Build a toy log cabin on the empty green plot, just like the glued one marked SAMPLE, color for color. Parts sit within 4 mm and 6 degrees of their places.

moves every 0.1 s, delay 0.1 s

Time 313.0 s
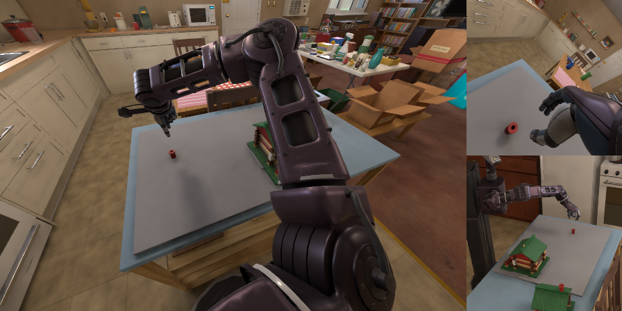C545 R441585359502600501462500593033t513517605i520562605m506563605r492534555l482533550e515522329 E458545

R496537496499500502500
R499526497
R500514498
R500505499
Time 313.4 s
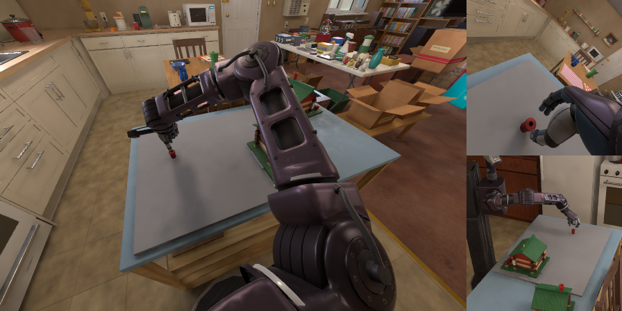C545 R440599358500600499463501593033t513517605i520562605m506563605r492534555l482533550e512529332 E458545

hold
hold
R500500499
R499504499
R499509499501500500500e499510503
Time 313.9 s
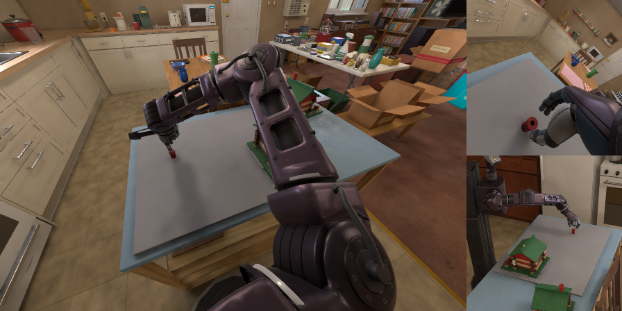C545 R440600358500600499462501593033t513517605i520562605m506563605r492534555l482533550e512530332 E458545

R498515499e501518506
R499519499e501522507
R500517499e502520506
R500513499
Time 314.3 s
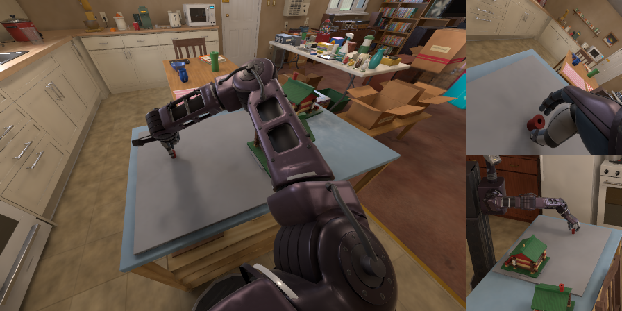C545 R439607358500600500462500593033t513517605i520562605m506563605r492534555l482533550e512536334 E458545

R500506499
R500502499
hold
Rt500507500i500495500m500495500
Rt500513500i500489500m500489500
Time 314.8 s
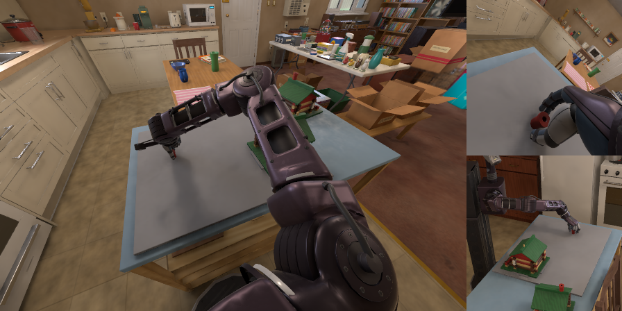C545 R439610359500600500462500593033t513517605i520562605m506562605r492534555l482533550e512540335 E458545

Ri500489500m500488500
Rt500502500i500499500m499499500
Rt500506498i500498499m499499499r500500499l500500499
Rt501512496i499496498m499497498r500500497l501500498
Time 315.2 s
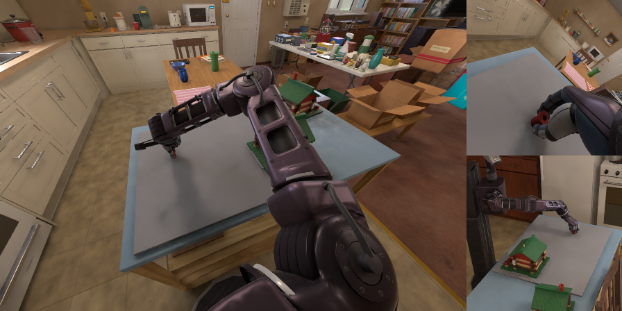C545 R439609359500600500462500593017t513525605i520554605m505554605r492534555l482533550e512540335 E458545

R500498499t501513496i499494498m500494498
R500491499i499493498m500494498r500500498l501500498
R500482499r500500498l501500498
R500471498r500500498
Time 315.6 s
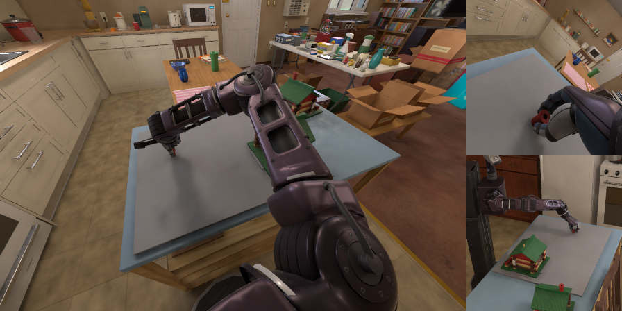C545 R439607359500600500462500593013t513528604i520554605m505553605r492534552l483533547e512539335 E458545

R501461498r500500498l500500498
R502454499
R503448499r500500498l500500498e510475493
R505447499e511475492
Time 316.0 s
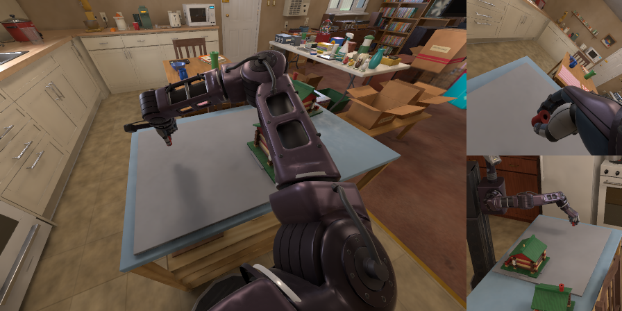C545 R440591359500600500462500593013t513528604i520553605m505553605r492534550l482533545e515533333 E458545

R509446499e513477492
R514448500r500501499l500501499e517479492
R521452501e522475489
R532466502e532482491
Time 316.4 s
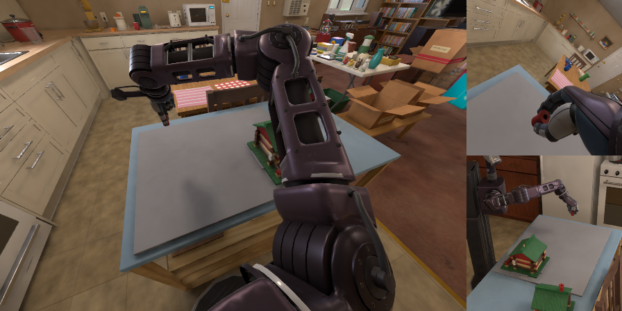C545 R445570359500600500462500593013t513528604i520553605m505553605r492534549l482533544e521523330 E458545

R543480503r499501499l500501499e542494495
R545491503
R540497503
R529499502
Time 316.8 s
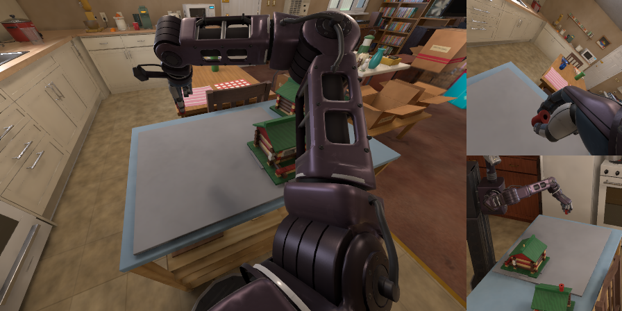C545 R461562361500600500462500593013t513528604i520553605m505553605r491535548l482534543e535519328 E458545

R518500500t502512496r500501499l500501500
R508500499
hold
hold
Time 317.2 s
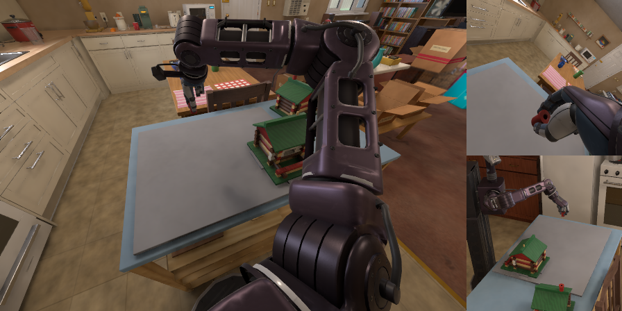C545 R468562361500600500462500593013t513528604i520553605m505553605r491536547l482535543e544522327 E458545

hold
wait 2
R500495499e501494499
R500487499e501487499
R499478498e501481500
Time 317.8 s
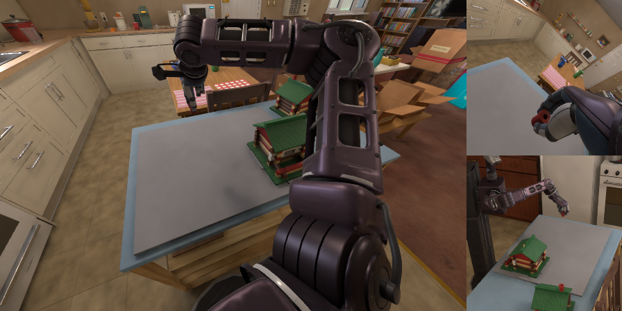C545 R468562361500600500462500593013t513528604i520553605m505553605r491536547l482535543e544522327 E458545

R499473498e501477500
R499472499e501476499
R500475499e501478500
R500478499e501479500
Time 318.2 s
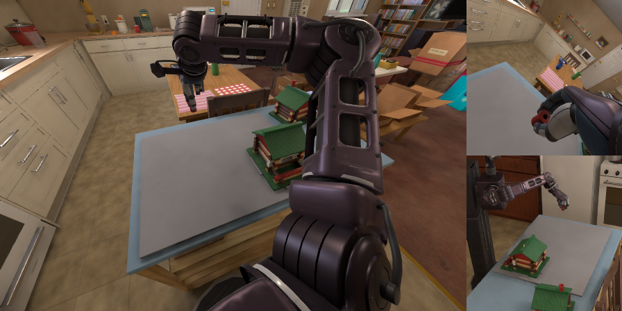C545 R468560361500600500462500593013t513528604i520553605m505553605r491536547l482535543e544522327 E458545

R500480499e501480500
R499481499e501481500
R499487499e502484501
hold
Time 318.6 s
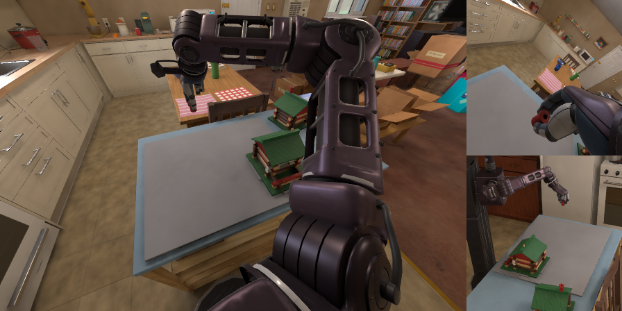C545 R468561361500600500462500593013t513528604i520553605m505553605r491536547l482535543e544522327 E458545

hold
hold
hold
hold
R505499505
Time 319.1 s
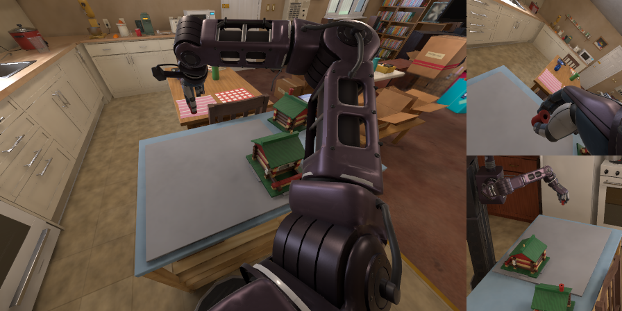C545 R468562361500600500462500593013t513528604i520553605m505553605r491536547l482535543e544522327 E458545

R512499513t501511496i499493498
R522499525
R529499534
R533500539e517513500
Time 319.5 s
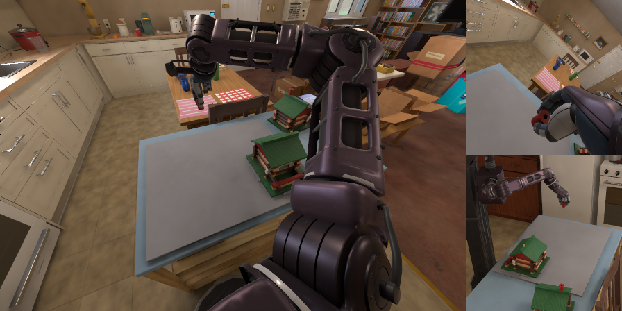C545 R474562369500600500462500593013t513528604i520553605m505553605r491536547l482535543e547524328 E458545

R536500540e516511499
R538499538e516511498
R542499535
R545499530
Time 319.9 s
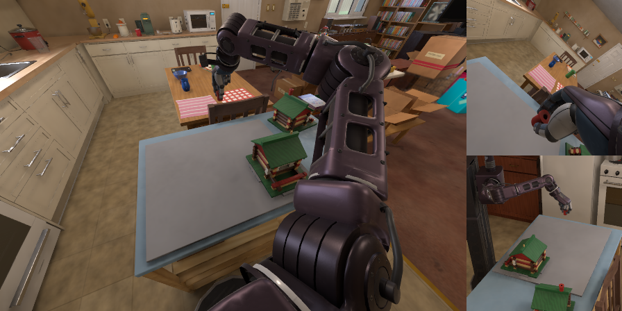C545 R489562385500600500462500593013t513528604i520553605m505553605r491536547l482535543e554529327 E458545

R548499524
R551499515
R552498506
R552499494
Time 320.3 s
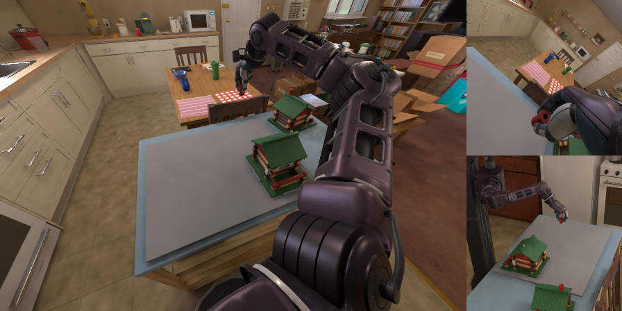C545 R510562395500600500462500593013t513528604i520553605m505553605r491536547l482535543e561536326 E458545

R549499486
R531500487500500500500
hold
hold
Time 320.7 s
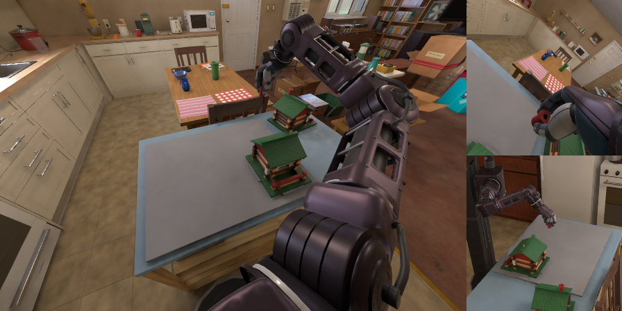C545 R526562391499600500462499593013t513528604i520553605m505553605r491536547l482535543e572545321 E458545

hold
hold
R500499499
hold
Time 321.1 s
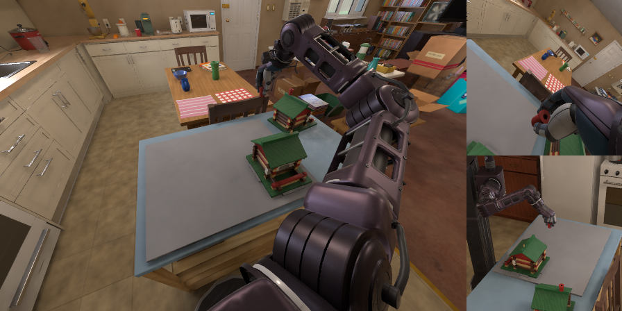C545 R526562391500600500462500593013t513528604i520553605m505553605r491536547l482535543e573545321 E458545

hold
R499500499e502495498
Re504493498
Re504492498
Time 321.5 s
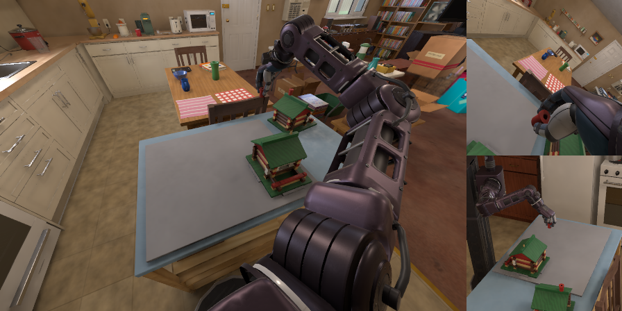C545 R526563391500600500462500593013t513528604i520553605m505553605r491536547l482535543e573545320 E458545

Re505492498
Re505491498
Rt500510497e504489498
Re505488497
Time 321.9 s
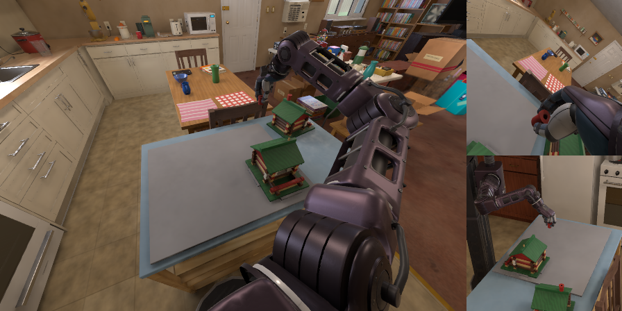C545 R526572391500600500462500593013t513528604i520553605m505553605r491536547l482535543e574549320 E458545

Re504488497
Re504488498
Re503490498
R499499499
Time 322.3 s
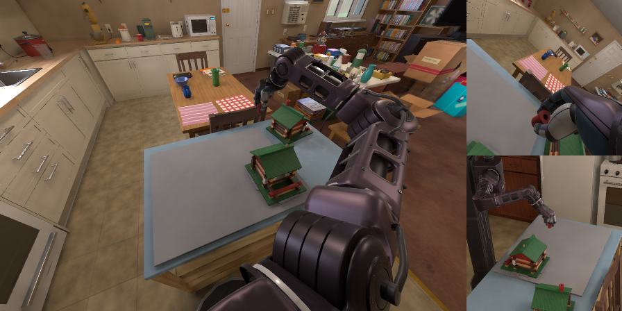C545 R526580391500600500462500593013t512528604i520553605m505553605r491536547l482535543e576552319 E458545

Re502494499
hold
hold
hold
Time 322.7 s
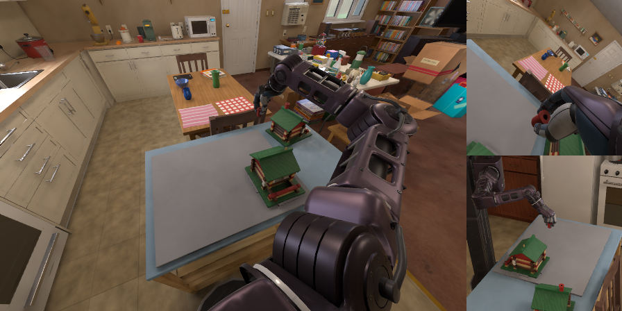C545 R526583391500600500462500593013t512528604i520553605m505553605r491536547l482535543e576553319 E458545

hold
R502498497
R516499486
R533501473
R543505466e529536467
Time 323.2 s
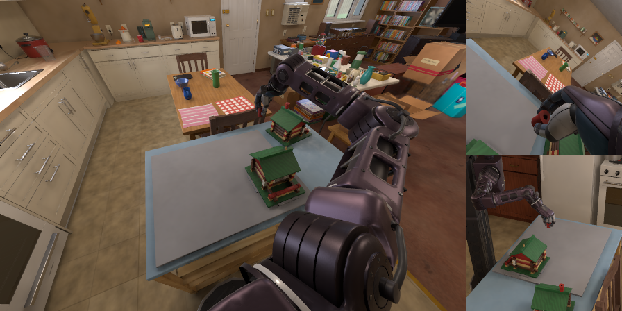C545 R528583389500600500462500593013t512528604i520553605m505553605r491536547l482535543e579555317 E458545

R544510465e527530464
R541518467t502511497e527521459
R535526471e524514459
R526533478e519504465
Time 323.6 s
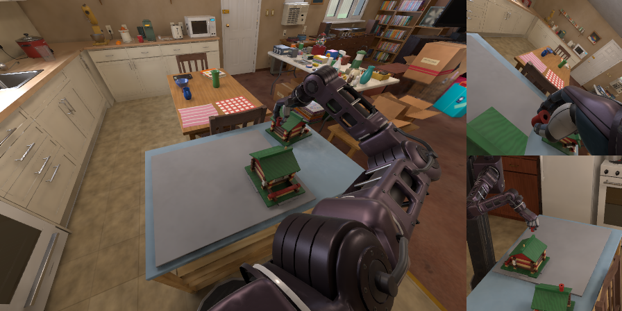C545 R543585378499600501462499593013t512528604i520553605m505553605r491536547l482535543e589567303 E458545

R516535486e513501474
R508530493
R502520497
R500510499
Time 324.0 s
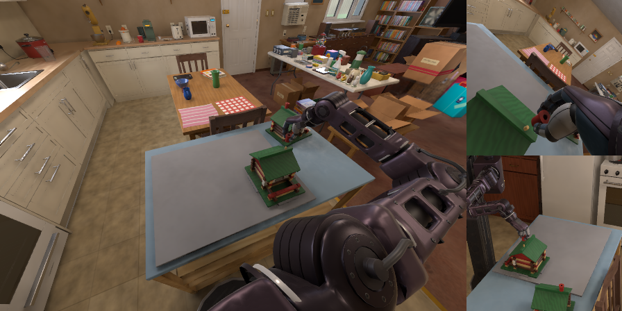C545 R554600370500600500462500593013t513527604i520553605m505553605r491536547l482535543e595569291 E458545

hold
R499500500
hold
hold
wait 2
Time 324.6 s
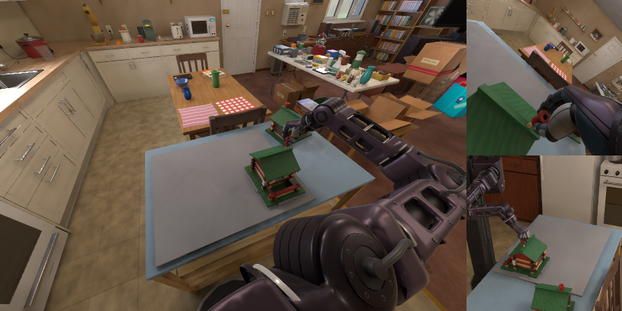C545 R554603370500600500462500593013t513527604i520553605m505553605r491536547l482535543e596569291 E458545

R498499501
hold
R498500500
hold
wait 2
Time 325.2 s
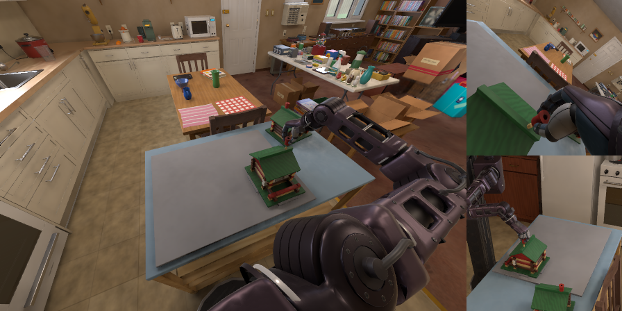C545 R554603370500600500462500593013t513527604i520553605m505553605r491536547l482535543e595569291 E458545

R499506499501500503500
R500512499502500505500
R501511498501500504500
R500507499
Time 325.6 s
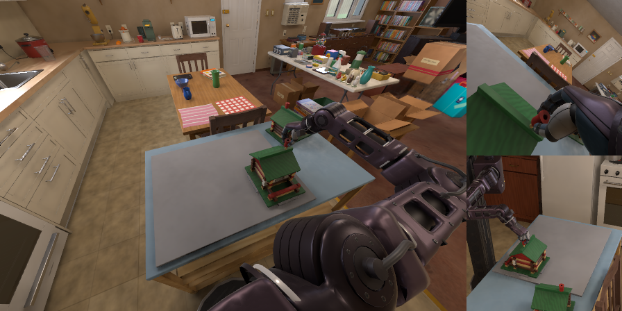C545 R554606370495600502462497593013t513527604i520553605m505553605r491536547l482535543e596570289 E458545

R498506499
R498507500
R498507500
R499506500
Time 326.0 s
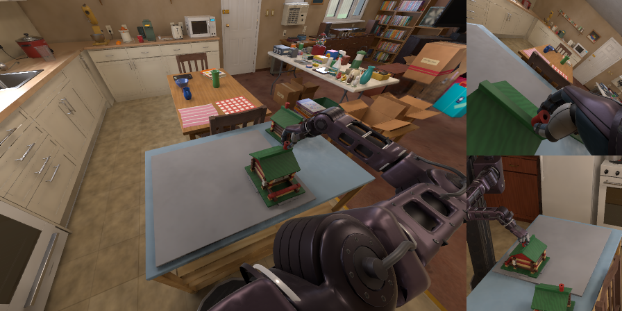C545 R554609370495600501462497593013t513527604i520553605m505553605r491536547l482535543e596570289 E458545

hold
R499502499
hold
R499502500
hold
Rt501506498i499496499m500498499
Rt500501500i500500501m500500501
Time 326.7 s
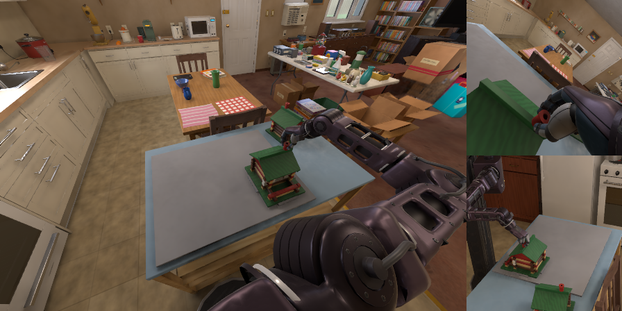C545 R554610370494600502462496593013t513527604i520553605m505552604r491536547l482535543e596570289 E458545

Rt500498500i500502500m500502500
Rt500496500i500504500m500504500
Rt500490500i500509500m500509500r500500501l500500501
Ri500507500m500507500r500497503l500498504
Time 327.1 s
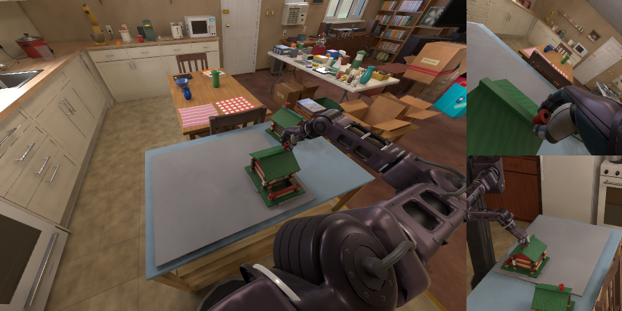C545 R554610370495600501462497593020t513524604i520556605m505556605r491536547l482535543e596570288 E458545

Rt500494500r500498505l500499503
Rt500498500m500501500r500499503l501498504
Rr500500502l500500502
Rr500500502
R499495499l500500501
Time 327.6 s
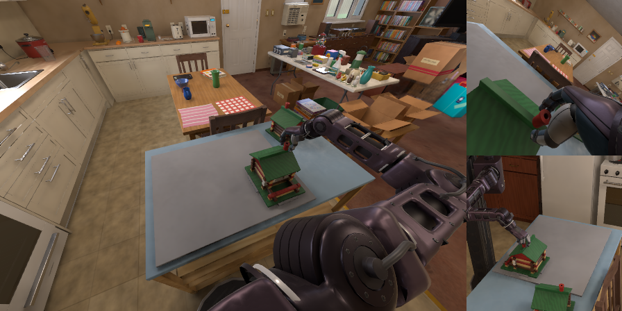C545 R554610370495600501462497593033t512516604i520562605m505562605r492534552l482533547e596570288 E458545

R499488499r500500502
R497479499r500500502l501500501e499501502
R495470498l501500501
R489466492r500500502
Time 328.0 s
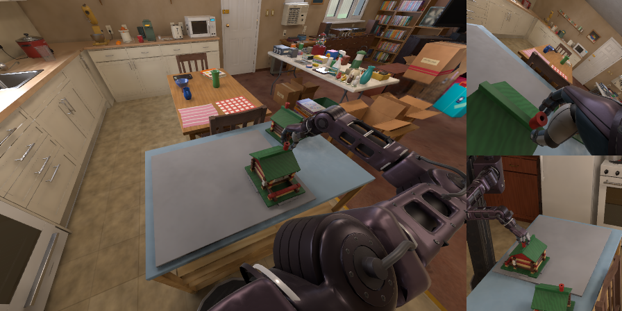C545 R554606370495600502462496593033t512516604i520562605m505562605r492534554l482533548e596570289 E458545

R478469483r500500501l500500501
R468477476e502490500
R461488471l500499501e502489500
R462496471e502486500
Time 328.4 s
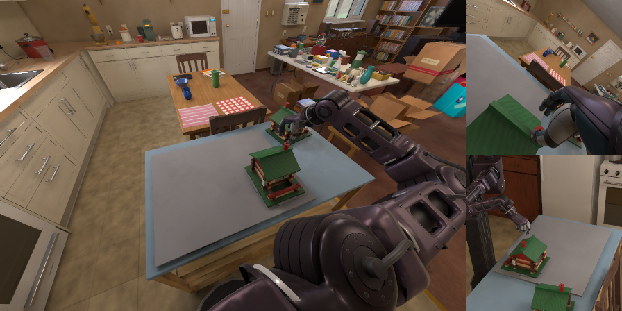C545 R546593364495600502463496593033t512516604i520562605m505562605r492534555l482533550e596568289 E458545

R466499475
R474500481
R481501486
R489500492
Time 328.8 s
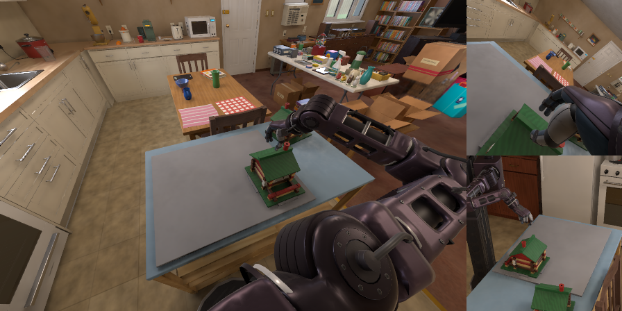C545 R533593353495600502463496593033t512516604i520562605m505562605r492534555l482532550e596564291 E458545

R495500496e501496500
R498500499
hold
hold
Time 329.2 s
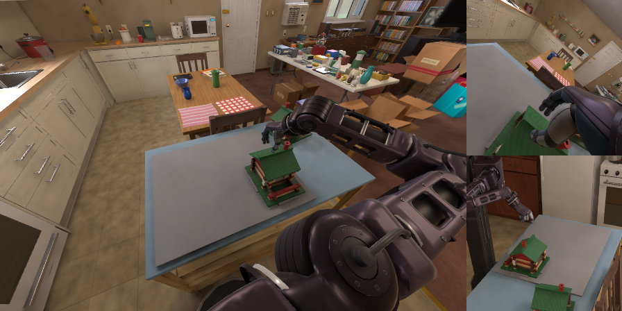C545 R530592351495600502463497593033t512516604i520562605m505562605r492534555l482532550e596562291 E458545

hold
hold
hold
hold
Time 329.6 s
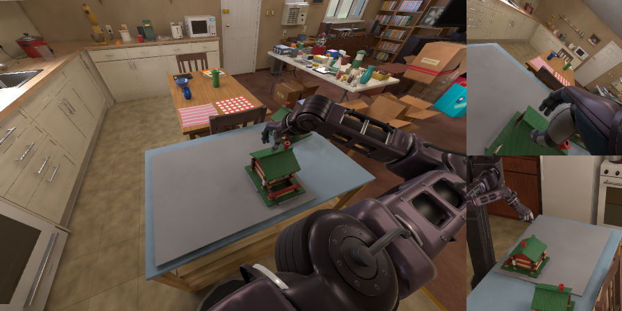C545 R530592351495600502462497593033t512516604i520562605m505562605r492534555l482532550e596562291 E458545

hold
hold
hold
hold
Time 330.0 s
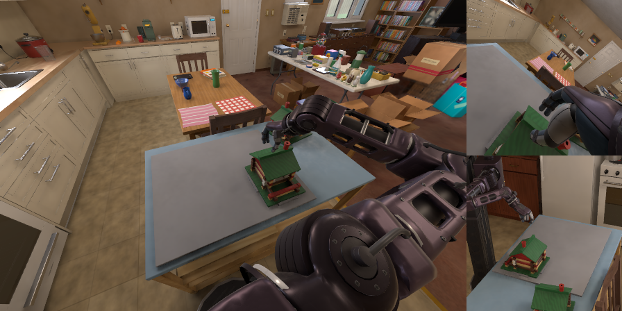C545 R530592351495600501462497593033t512516604i520562605m505562605r492534555l482532550e596562291 E458545

done
